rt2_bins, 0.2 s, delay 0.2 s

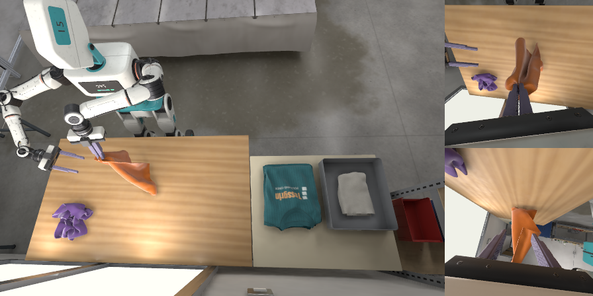R 485 -192 197, 17 92 -34, -99 16 -6, 69. L 504 47 379, 30 -11 -95, -16 97 -16, 4. Base. Camera 844 684 1316, -36 -8 -93, 0 100 -8

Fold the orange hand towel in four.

0 119 134 129 128 128 128 118 114 133 130 118 138 119 255 128 128 128
